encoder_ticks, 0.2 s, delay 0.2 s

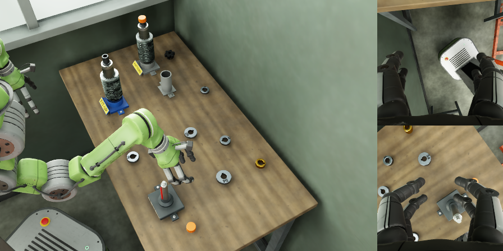R joints 46 -23 61 93 127 130 -120, 365 -528 943, 25 -40 -88, -90 -42 -6, 53, tips 19 -34 147, 18 34 146, -18 34 146, -18 -34 146. L joints -1 -56 85 89 72 -146 116, 361 140 899, 8 -21 -97, -64 -76 11, 126, tips 18 74 147, 18 -74 147, -18 -74 147, -18 74 147. Torso joints 672. Camera -156 -838 1934, 54 31 -79, 50 -87 0
2569,1785,2738,3111,3495,3523,688,53,19,-34,147,18,34,146,-18,34,146,-18,-34,146,2036,1407,3016,3059,2864,383,3362,126,18,74,147,18,-74,147,-18,-74,147,-18,74,147,672

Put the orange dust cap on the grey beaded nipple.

2689,1814,2652,3075,3541,3438,733,53,19,-34,147,18,35,146,-18,34,146,-18,-35,146,2036,1407,3016,3059,2864,383,3363,126,18,74,147,18,-74,147,-18,-74,147,-18,74,147,672
